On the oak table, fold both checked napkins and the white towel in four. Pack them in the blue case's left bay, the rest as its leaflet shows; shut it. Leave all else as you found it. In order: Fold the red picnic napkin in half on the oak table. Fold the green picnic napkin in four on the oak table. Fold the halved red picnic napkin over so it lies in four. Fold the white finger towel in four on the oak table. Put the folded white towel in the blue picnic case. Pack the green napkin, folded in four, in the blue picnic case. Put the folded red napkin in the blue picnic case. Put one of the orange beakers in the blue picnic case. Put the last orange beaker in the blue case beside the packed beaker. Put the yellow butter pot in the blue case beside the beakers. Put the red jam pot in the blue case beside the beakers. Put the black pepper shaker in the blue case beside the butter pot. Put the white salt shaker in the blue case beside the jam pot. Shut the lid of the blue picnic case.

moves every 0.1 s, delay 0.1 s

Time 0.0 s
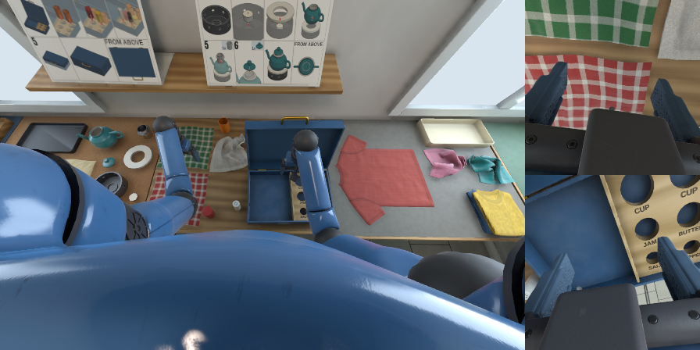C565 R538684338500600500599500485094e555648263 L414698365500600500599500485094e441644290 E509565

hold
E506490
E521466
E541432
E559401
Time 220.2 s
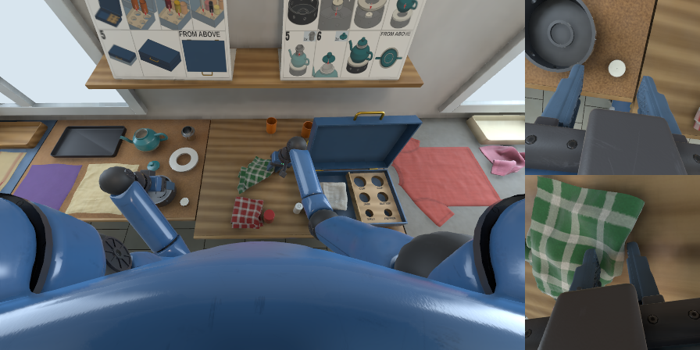C563 R516706364464593507593536502051e552645281 L410669324500594534600500500061e451652248 E500563

R505487500501501496500
R507483500502501496503
R507484500
R506488500501500498500
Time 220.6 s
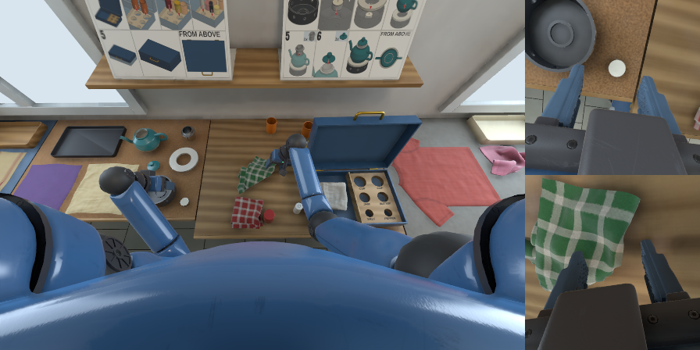C563 R518701364468594509595532502060e552646280 L410669324500594534600500500061e451652248 E500563

R504493500
hold
hold
hold
R500498500501498499500 L505500503499503501500
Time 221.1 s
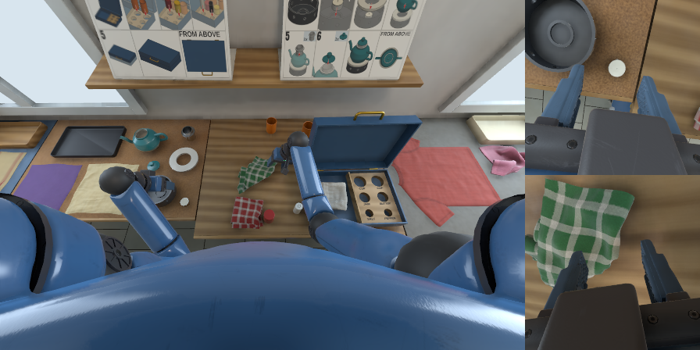C563 R520698364470595510595530502060e553646279 L410669324500594534600500500061e451652248 E500563

R500497500501495498500 L510502507499507502500
R501496499502491497500 L515503512498511503500
R501495499503489496500 L519504515497514503500
R501495499502489495500 L520504516497515504500
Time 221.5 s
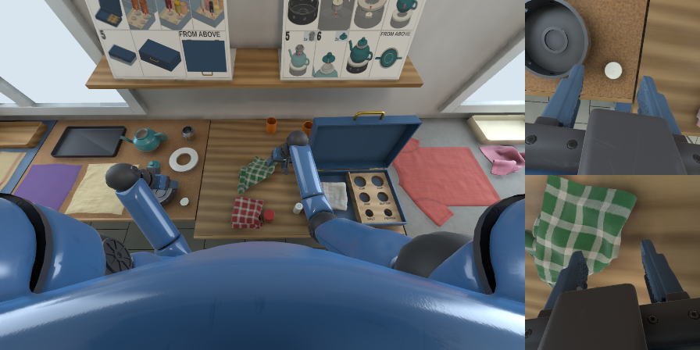C563 R520697364472596510596527512060e552646280 L415670328501595531599503488061e450652250 E500563

R501494500502489495500 L519504516497515504500
R502494499503488496500 L520505515497515504500
R501495498503488496500 L520505514497515504500
R501495499503489495500 L519504513497515504500
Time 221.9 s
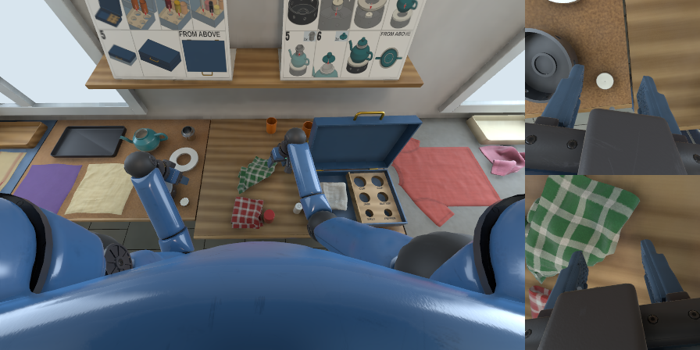C563 R520694363478597509593518532060e551646280 L425672335502597526592509462061e449652254 E500563

R501494499503489495500 L518504513497515504500
R501495499502488496500 L518504512497515504500
R501495499502488496500 L518504511497515504500
R500494499503488496500 L519504511497515503500
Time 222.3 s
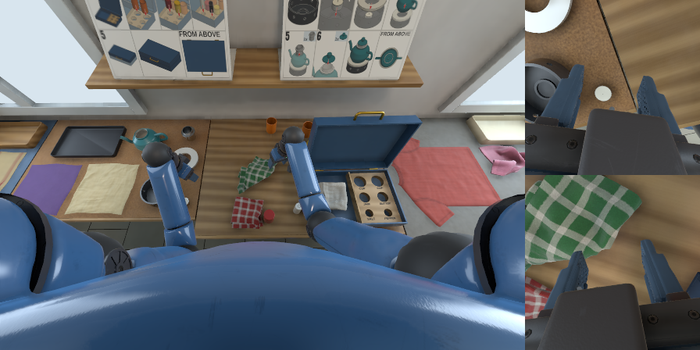C563 R521692363482598509588512547060e550646281 L431674340501598521582512444061e448651259 E500563

R500494499503489495500 L518505511497515503500
R500495499502489495500 L517505509497516503500
R500495499501488496500 L517504509498516502500
R500495499501488496500 L517504509498516502500
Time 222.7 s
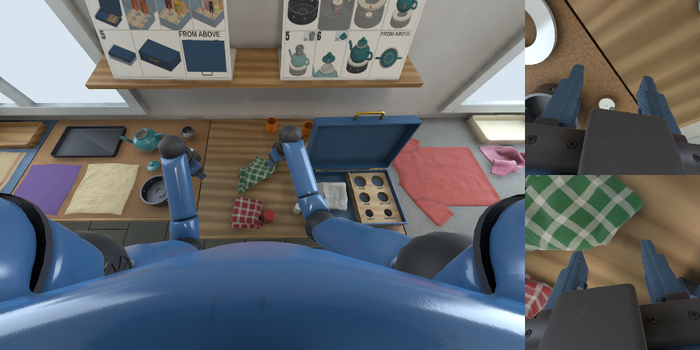C563 R521690363487599510579504562060e549645281 L439676345500599516566512426061e449651263 E500563

R500494499501488496500 L517505509498516502500
R500494499501488496500 L516505508498515502500
R500494499501488496500 L516505507498515502500
R500494499501488496500 L516504507498516501500
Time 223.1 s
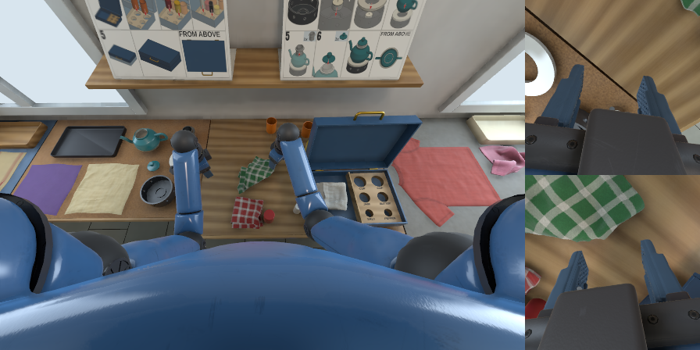C563 R521688362491599510566498575060e548645281 L447678348501599513546511412061e450650267 E500563

R500494499501488496500 L516504507497516501500
R500495499500488496500 L515505506497516502500
R500495499500488496500 L515505506498516502500
R500495499501488496500 L515505506498515501500
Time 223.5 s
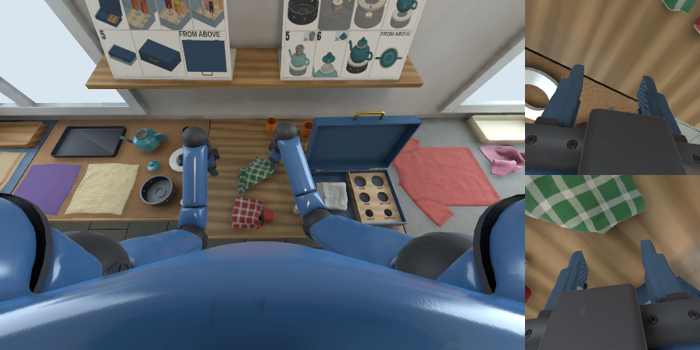C563 R521685362496599509551494586060e547645282 L453681352501600508523508403061e452649272 E500563

R500495499501488496500 L515505505498515501500
R500495499501490497500 L512504503499512501500
R500496499501494498500 L508503502499509501500
R500499499500497499500 L504501501
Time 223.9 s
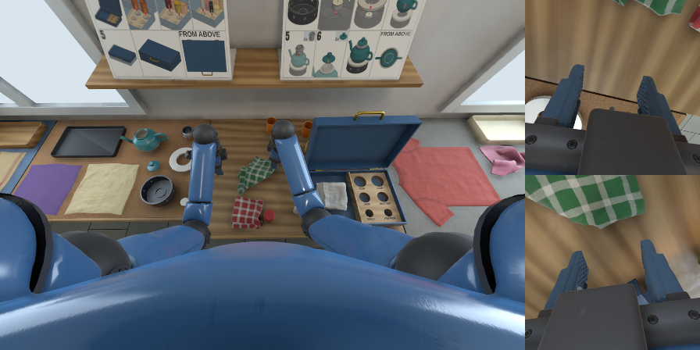C563 R521683362499599511536490593060e547644282 L459683353500600506503506400061e453648274 E500563

hold
L500500500500500500500
hold
L499499500
R497500498500503500500 L495499500
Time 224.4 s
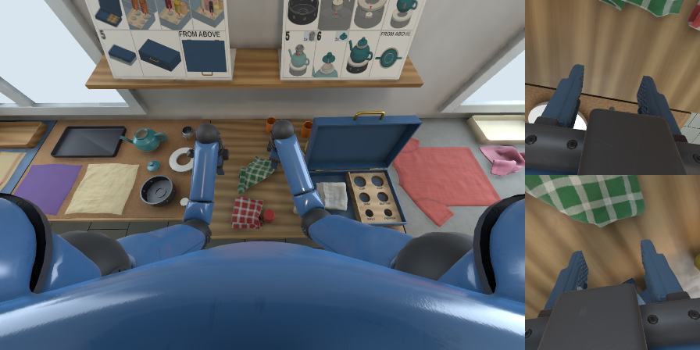C563 R521683361499599510534490593060e547644282 L460683354500600505500505400061e453648275 E500563

R493500495500507500497 L490499500500500500497
R489501492499512501500 L483499501
R486501491499515501500 L479498501
R484502490499515501500 L478498502
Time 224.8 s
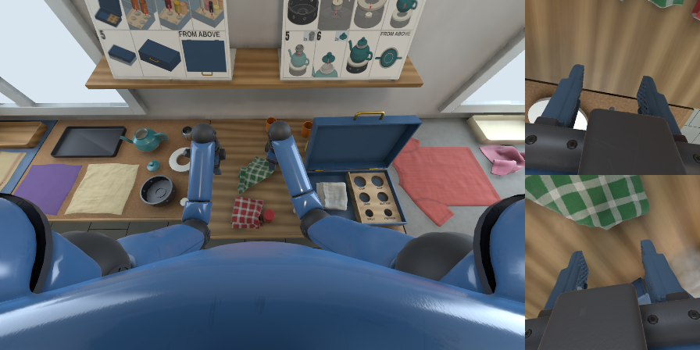C563 R517683359500600510547491588060e545645281 L454683354500600505500505400059e451648275 E500563

R483503490499516501497 L478498502500500500496
R483504490498516501500 L479499502
R483504490499516502500 L480499502
R483504490499516502500 L481499502
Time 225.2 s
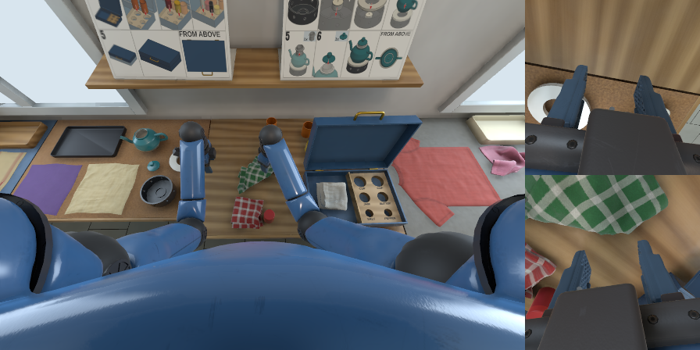C563 R509685354501600508569494572054e543645280 L444682355501600505500505400054e449648276 E500563

R483505490499516501496 L482499502500500501497
R482505490499515501500 L482499502
R482505489499515501497 L483499502
R482506489498516501500 L484499502
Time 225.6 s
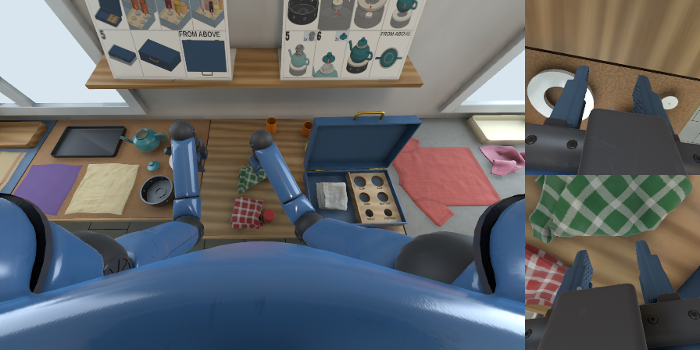C563 R501688350501600506584496554047e540645279 L436682356500600505500505400051e447647278 E500563

R482506489498516501496 L485499502500500500495
R482507489499516501500 L485500502
R481508489499516501496 L486500502
R480509489499516501500 L486499502
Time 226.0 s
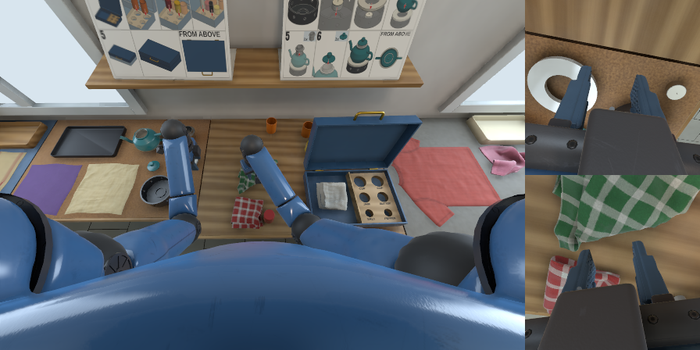C563 R493691345501600504595498532039e538644278 L429682357500600505500505400046e444646279 E500563

R480510488498516501497 L487499503500500500496
R480511488498515501500 L487500503
R481511489499515501500 L488500503
R484509491499512500500 L491500502
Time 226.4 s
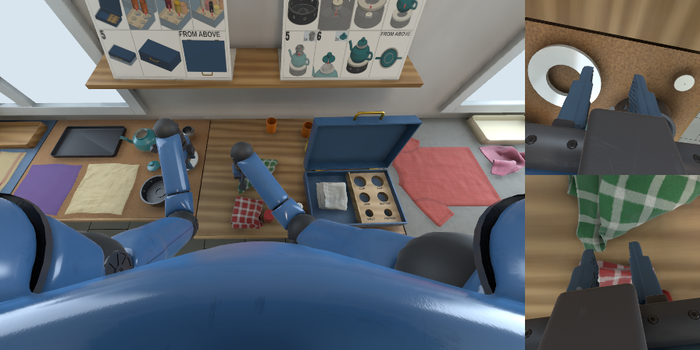C563 R484696340501600501600499509036e534644277 L424682358500600505500505400042e442645281 E500563

R488506493499509500500 L494500501
R494503496
R499501498500501501497
hold
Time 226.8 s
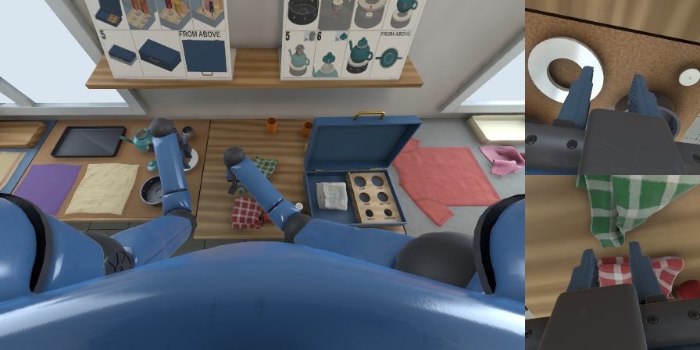C563 R481698338500600500600500500036e533643277 L422682359500600505500505400042e442645282 E500563

L500499500
hold
R500500500
hold
hold
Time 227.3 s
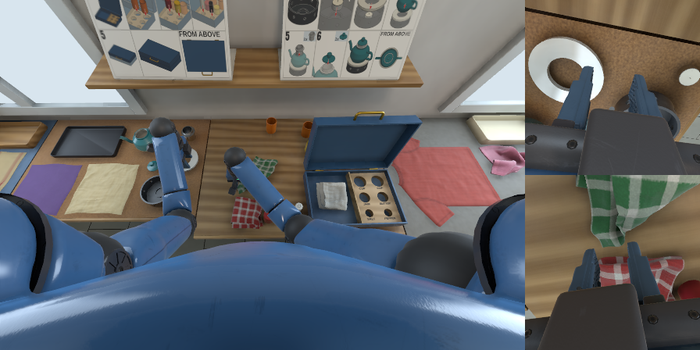C563 R481698338500600500600500500033e533643277 L422682359500600505500505400042e442645282 E500563

R504497503500497500500 L501499499500497500500
R508495507500493500500 L501500498500493500500
R512492511500488500500 L501500497500490500500
R515490514500485500500 L501500497500487499500
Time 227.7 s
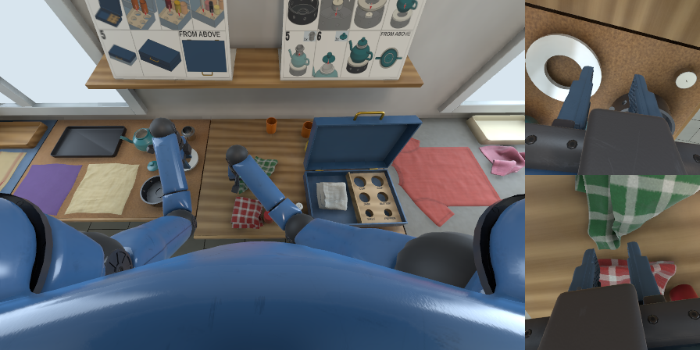C563 R484696341500600500599500511033e534643278 L422682358500600505509505401042e442645281 E500563

R516489515500484500500 L502500496500486499500
R516490515500483499500 L503500495500486499500
R514491515500483499500 L503500495500486499500
R512492515500483500500 L503499495500485499500
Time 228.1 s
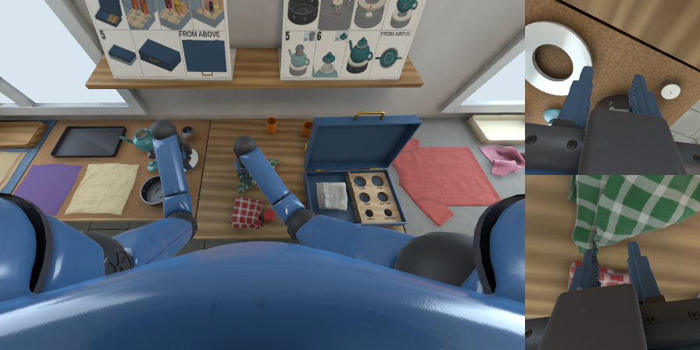C563 R491691348500600500592500538033e535642282 L423682356500600505533505406042e443646279 E500563

R511494515500484500500 L504499494500485500500
R509495515500484500500 L504500493500486500497
R507496515500483500500 L505500493500486499500
R505497515500483500500 L506500493500485499500
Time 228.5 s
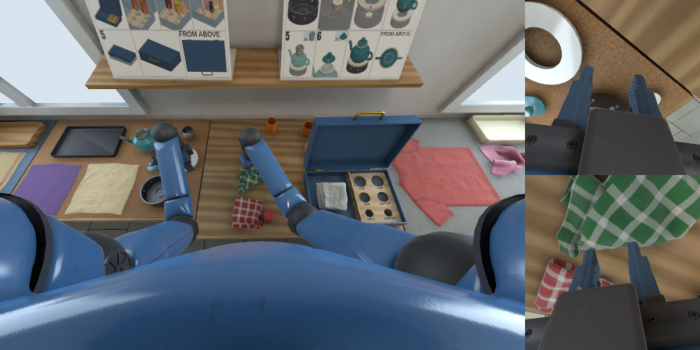C563 R495689355500600500579500561033e536640286 L425682353500600505553505416042e444647276 E500563

R504499516500484500500 L509501493500485499500
R504498517500484500500 L511501491500486499500
R504498517500483500500 L514501490500486499500
R504498517500483500500 L517501490500485499500
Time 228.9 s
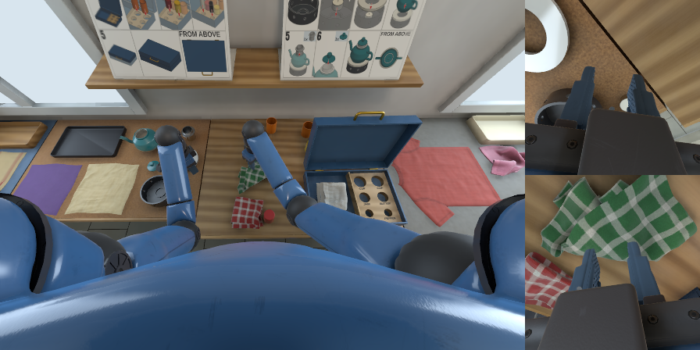C563 R497688362500600500564500577033e535637292 L430682350500600505569504428039e446649272 E500563

R504499516500484500500 L519502489500485499500
R503499516500484500500 L521502489500486499500
R502498515501483500500 L522502489500486499500
R502499514501483500500 L523502490500485499497
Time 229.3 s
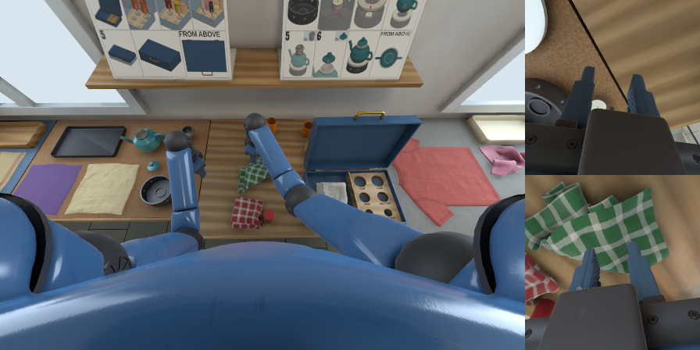C563 R498688369500600500540500592033e534633297 L440683345500600506585503447039e448650267 E500563

R502499513500484500500 L524502491500485499500
R501499511500484500500 L524503491500486499500
R501499509500486500500 L524503492499486499500
R500500508500489500500 L525503493499487499500
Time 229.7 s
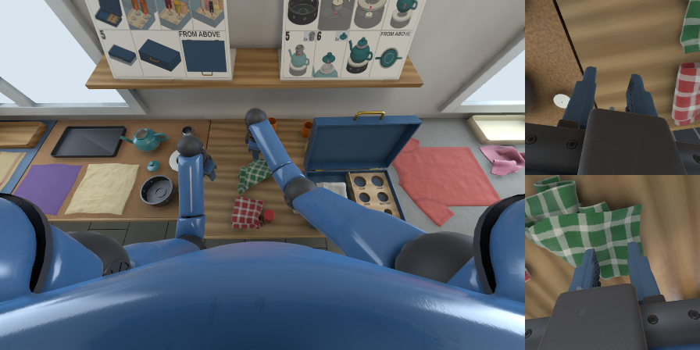C563 R499688374500600499518501598033e533630302 L451684341499600505594502467036e451651263 E500563

R499499508500492500500 L527503494499488499500
R499500506500494500500 L529504494498489499500
R499500506501495500500 L531505494498489499500
R498500505501495500500 L533506495498489500500
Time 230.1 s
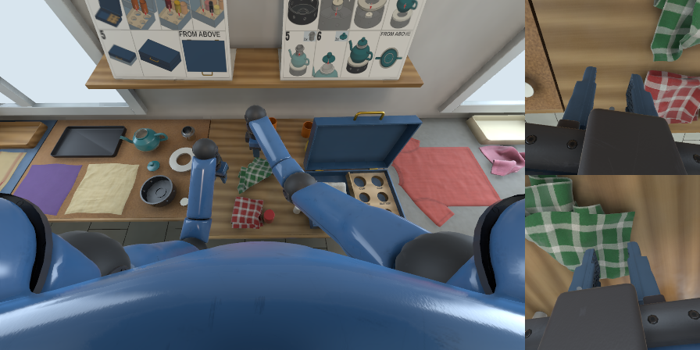C563 R498688377500600500510500600033e532627304 L462686339500600503598501482036e453651262 E500563

R498499504500494500500 L534506495498489500500
R497499503500494500500 L534505496499489499500
R497499502500496500500 L529505497499491499500
R498500501500497500500 L521504498499494499500
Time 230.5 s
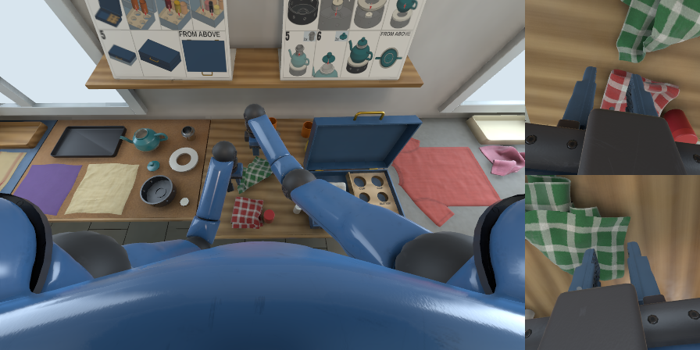C563 R497688378500600500501500600033e531625306 L477689337499600500600501498036e455651263 E500563

L511502499
hold
hold
hold
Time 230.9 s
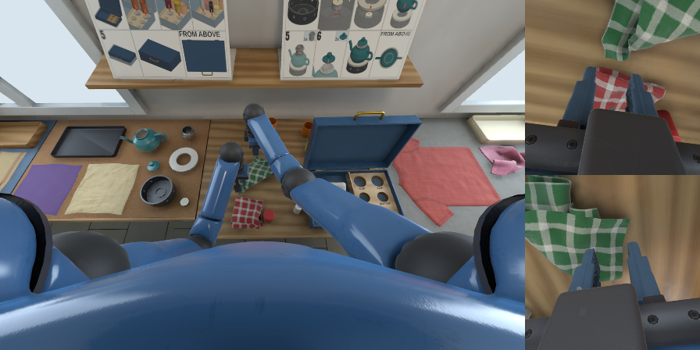C563 R497688378500600500500500600033e531625306 L479689337500600500600500500036e456651263 E500563

R500502500 L500502499
R500508500e500508500 L500508499e500508499
R500516500e500517500 L500516500e500517500
R500523499e500522500 L500523500e500522500
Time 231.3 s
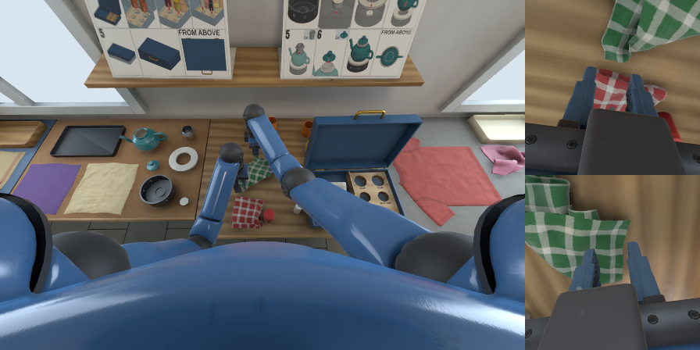C563 R497689378500600500500500600033e531623307 L479690337500600500600500500036e456650263 E500563

R500525500e500521500 L500525500e500521499
R500523500e500520500 L500523500e500520499
R500519500e500519500 L500519500e500520500
R500512500e500520500 L500512500e501520502
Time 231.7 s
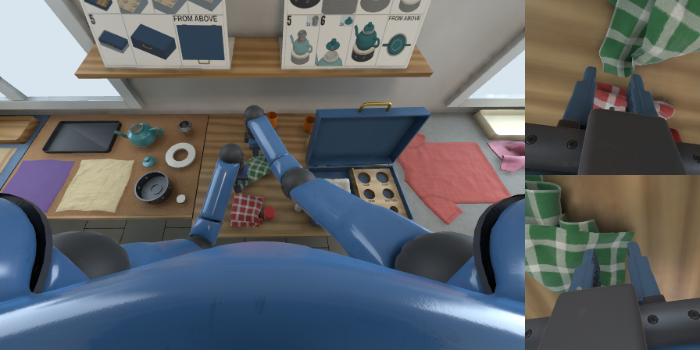C563 R497690378500600500500500600033e531625306 L479691337500600500600500500036e456651263 E500563

R500504500
hold
hold
L500501499
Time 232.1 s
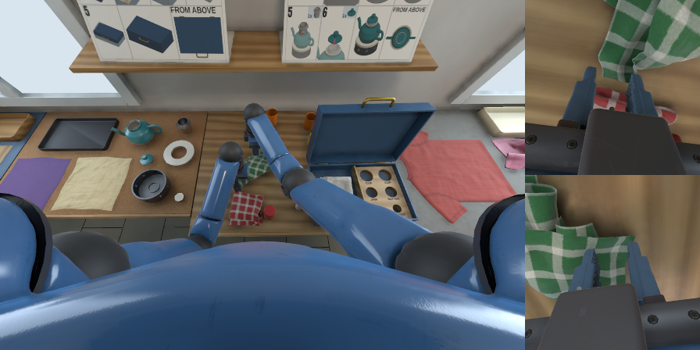C563 R497688378500600500500500600033e531625306 L479689337500600500600500500036e456651263 E500563

hold
hold
L500500500500504500500
L500500501500508500500
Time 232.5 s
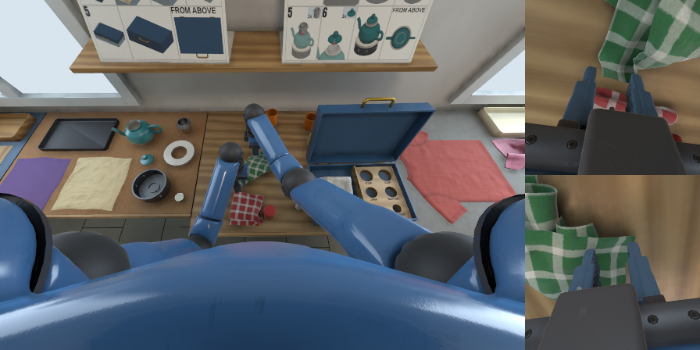C563 R497688378500600500500500600033e531625306 L479689337500600500600500497036e456651263 E500563

R500500499 L500500501500512500500
L500500501500515500500
R500501499 L500500501500516500500
L500500502500516500500
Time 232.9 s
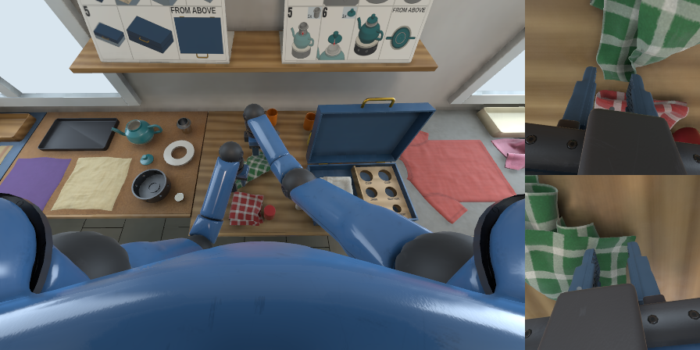C563 R497688378500600500500500600033e531625306 L479689337500600500597500476036e456651264 E500563

R500501499 L500500502500516500500
L500500501500516500500
R500501499 L499500501500516500500
L499501501500516500500
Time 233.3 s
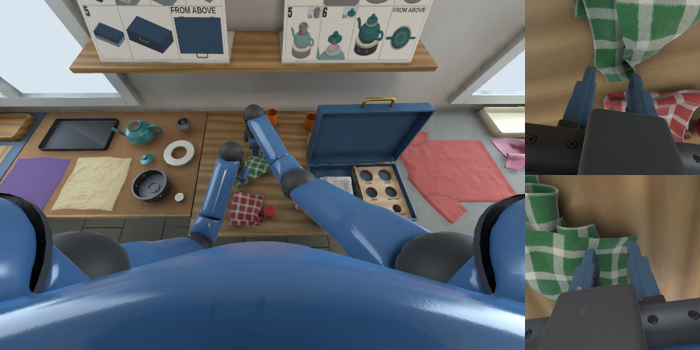C563 R497689378500600500500500600033e531625306 L479690338500600500587500451036e456650264 E500563

R500501499 L500501501500516500500
R500502499 L500500501500517500500
L500500501500517500500
R501502500 L499501501500516500500
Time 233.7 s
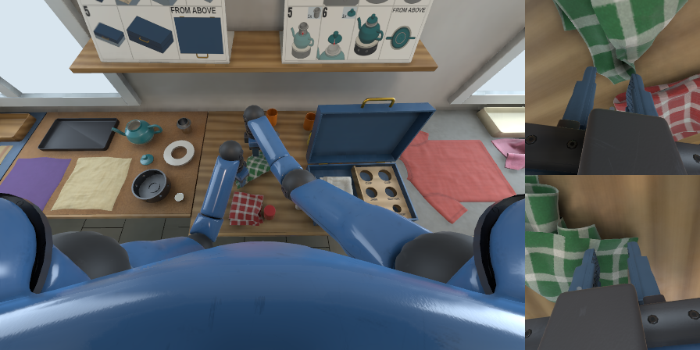C563 R497689378500600500500500600033e531625306 L479690339500600500572500430036e456650265 E500563

R501502500 L499501501500516500500
R500502499 L500501501500516500500
R500502499 L500501501501516500500
R500503499 L499502501501516500500
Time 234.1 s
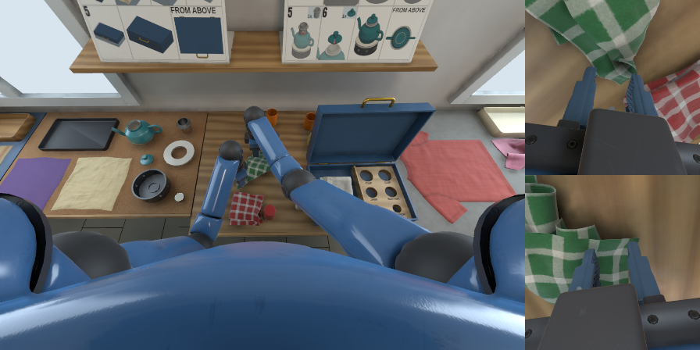C563 R497690377500600500500500600033e531625306 L479690339500600500555500416036e456650265 E500563

R500504499 L499505501500516500500
R500506499 L499507501500514500500
R500509500 L500509500500510500500
R500510500 L500510499500506500500
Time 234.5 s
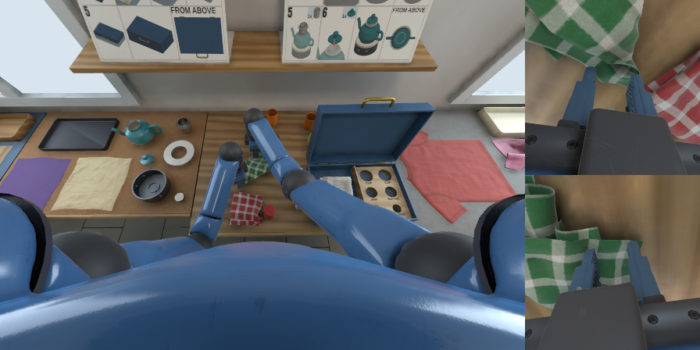C563 R497693377500600500500500600033e531625306 L478693340500600500537500407036e456650264 E500563

R500510500 L500510500
R500508499 L500508500
R500504500 L500504500
hold
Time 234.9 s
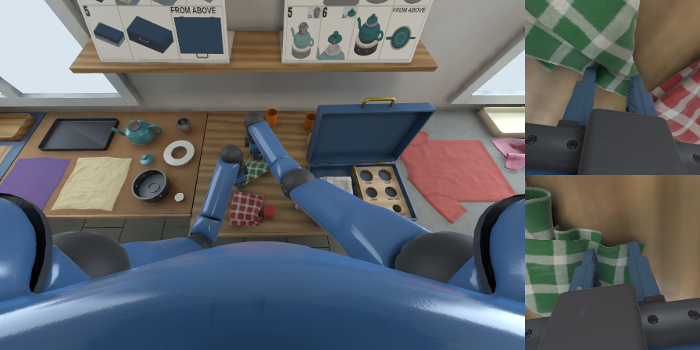C563 R497697377500600500500500600033e531625306 L478697340500600500535500406036e456651264 E500563

L500500500500500500497
L500499500500500500496
L500499500500500500508
hold
hold
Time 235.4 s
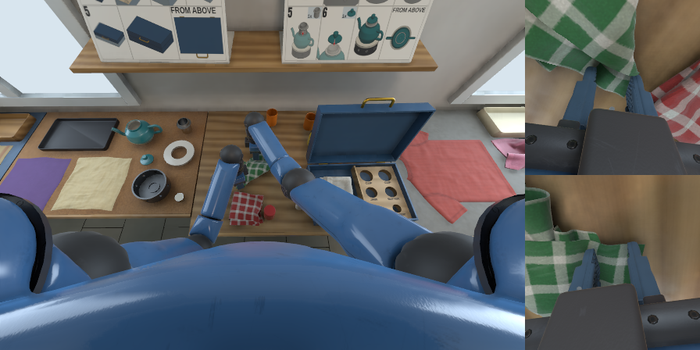C563 R497697377500600500500500600033e531625306 L478697340500600500535500406032e456651264 E500563

hold
hold
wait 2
L500500500
R500502500 L500502500
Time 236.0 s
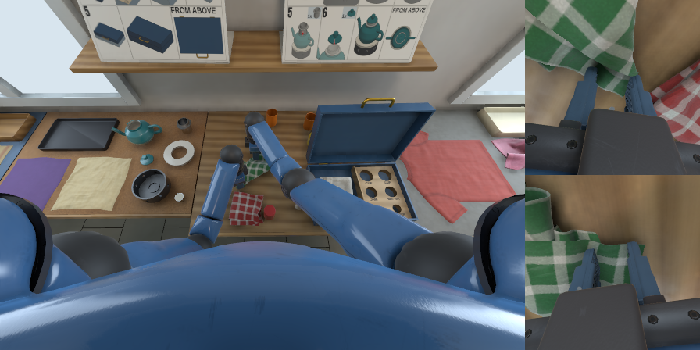C563 R497697377500600500500500600033e531625306 L478697340500600500535500406034e456651264 E500563

R500503500 L500503500
R500504500 L500503499
L500504500
L500504500
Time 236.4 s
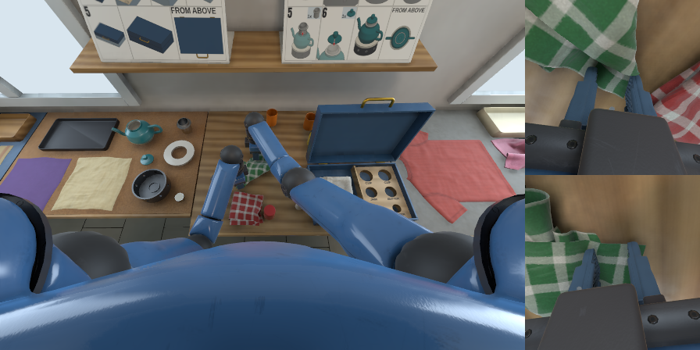C563 R497697378500600500500500600033e530624307 L478697340500600501535500406033e456651265 E500563

hold
R500505500
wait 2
R500505500500500500496 L500504500500500500496
hold
R500504500
hold
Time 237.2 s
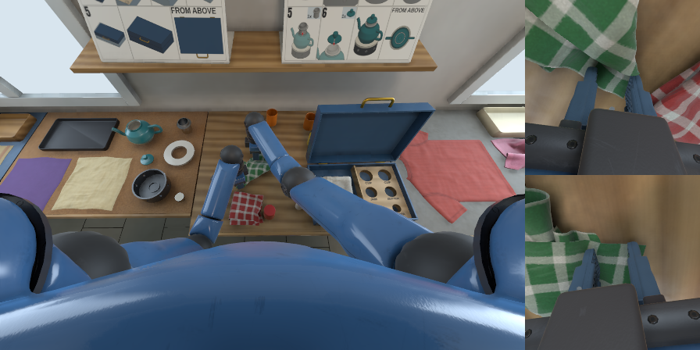C563 R497697378500600499500501600030e530624307 L478697340500600501535500406032e456651265 E500563

hold
R500505500 L500505500
R500505500501500500496 L500505500500500500495
hold
